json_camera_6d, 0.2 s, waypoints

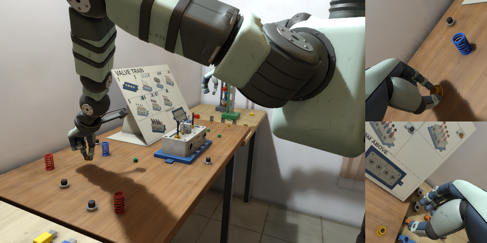R 125 -138 1210, -3 96 27, -78 -19 59, 30, tips 13 18 105, 18 61 105, 3 61 105, -10 61 102. L -274 97 753, 4 94 35, 80 18 -57, 4, tips 13 -27 104, 13 -51 105, 6 -37 56, -8 -35 50. Base. Camera 350, 3 -96 -27
{"right": {"position": [0.125, -0.138, 1.210], "rotation": [-0.621, 0.193, -0.760, -0.783, -0.193, 0.591], "gripper": 0.030, "thumb": [0.013, 0.018, 0.105], "index": [0.018, 0.061, 0.105], "middle": [0.003, 0.061, 0.105], "ring": [-0.010, 0.061, 0.102]}, "left": {"position": [-0.274, 0.097, 0.753], "rotation": [0.596, -0.301, 0.745, 0.802, 0.182, -0.568], "gripper": 0.004, "thumb": [0.013, -0.027, 0.104], "index": [0.013, -0.051, 0.105], "middle": [0.006, -0.037, 0.056], "ring": [-0.008, -0.035, 0.050]}, "base": [0.000, 0.000, 0.000]}

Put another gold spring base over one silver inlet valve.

{"right": {"position": [0.126, -0.138, 1.210], "rotation": [-0.621, 0.192, -0.760, -0.783, -0.194, 0.591], "gripper": 0.030, "thumb": [0.013, 0.018, 0.105], "index": [0.018, 0.061, 0.105], "middle": [0.003, 0.061, 0.105], "ring": [-0.010, 0.061, 0.102]}, "left": {"position": [-0.242, 0.055, 0.757], "rotation": [0.596, -0.300, 0.745, 0.802, 0.181, -0.569], "gripper": 0.001, "thumb": [0.013, -0.031, 0.103], "index": [0.014, -0.048, 0.104], "middle": [0.006, -0.037, 0.057], "ring": [-0.008, -0.035, 0.050]}, "base": [0.000, 0.000, 0.000]}
